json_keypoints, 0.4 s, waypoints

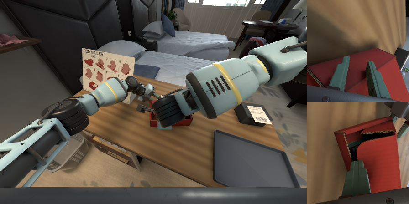R 465 -38 134, 52 1 -85, 85 2 52, 0. L 644 -32 54, 2 -77 -63, 2 -63 77, 30. Base. Head 0 47. Camera 186 0 528, 68 0 -73, 0 -100 0
{"right": {"points": [402.1, -39.3, 236.0, 456.2, -38.2, 128.4, 473.3, -37.8, 138.9]}, "left": {"points": [642.0, 61.2, 130.2, 644.7, -47.4, 73.5, 643.7, -15.9, 34.9]}, "base": [0.0, 0.0, 0.000], "head": [0.000, 0.819]}

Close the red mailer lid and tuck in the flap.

{"right": {"points": [411.8, -39.1, 223.8, 466.2, -38.2, 116.4, 483.2, -37.8, 126.9]}, "left": {"points": [640.3, 59.6, 128.3, 642.3, -49.0, 71.5, 641.3, -17.4, 33.0]}, "base": [-0.2, 0.0, 0.000]}
